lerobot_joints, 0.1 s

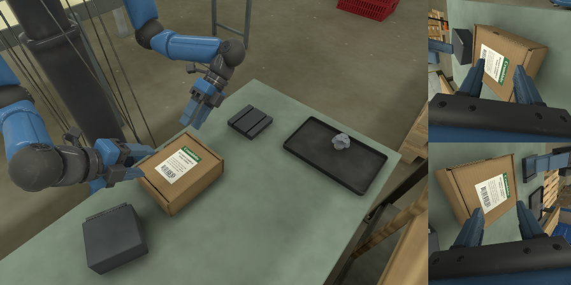R joints 5 6 102 50 -104 12, 473 -83 986, 3 75 -67, 2 67 75, 54. L joints 8 2 101 50 -106 4, 439 103 955, -2 -75 -67, 2 67 -75, 48. Torso joints 765. Base. Camera 845 -214 1476, -45 45 -77, 73 69 -2
{"right_j1.pos": 5.0, "right_j2.pos": 6.0, "right_j3.pos": 102.0, "right_j4.pos": 50.1, "right_j5.pos": -103.9, "right_j6.pos": 11.5, "right_grip.pos": 57, "left_j1.pos": 8.4, "left_j2.pos": 2.1, "left_j3.pos": 101.0, "left_j4.pos": 49.8, "left_j5.pos": -106.0, "left_j6.pos": 3.5, "left_grip.pos": 51, "t1.pos": 765.2, "forward.pos": 0.0, "left.pos": 0.0, "turn_left.pos": 0.0}

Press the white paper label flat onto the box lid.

{"right_j1.pos": 9.3, "right_j2.pos": 5.4, "right_j3.pos": 106.3, "right_j4.pos": 51.8, "right_j5.pos": -109.7, "right_j6.pos": 11.9, "right_grip.pos": 63, "left_j1.pos": 13.0, "left_j2.pos": 1.6, "left_j3.pos": 103.0, "left_j4.pos": 50.3, "left_j5.pos": -110.6, "left_j6.pos": 1.7, "left_grip.pos": 63, "t1.pos": 765.2, "forward.pos": 0.1, "left.pos": 0.0, "turn_left.pos": 0.0}
